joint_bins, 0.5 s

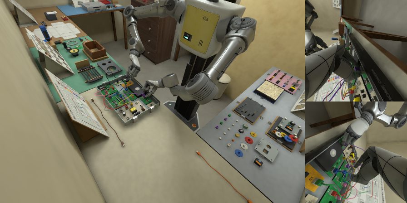R joints 26 72 -72 132 -5 -26 4, 488 -196 135, 70 0 -72, 0 100 0, 13, tips 15 30 134, 16 72 135, 7 47 80, -11 44 72. L joints 70 25 -126 112 -26 -58 61, 446 -63 39, 69 -4 -73, 5 100 -1, 5, tips 16 -35 134, 17 -64 136, 7 -49 67, -11 -47 60. Torso joints 820. Base. Camera 896 491 760, -47 -48 -74, -77 63 7

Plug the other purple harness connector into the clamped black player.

129 128 128 128 129 128 128 32 128 128 128 128 128 128 128 128 128 128 128 128 129 127 126 124 127 130 132 0 128 128 128 128 128 128 128 128 128 128 128 128 127 128 128 128
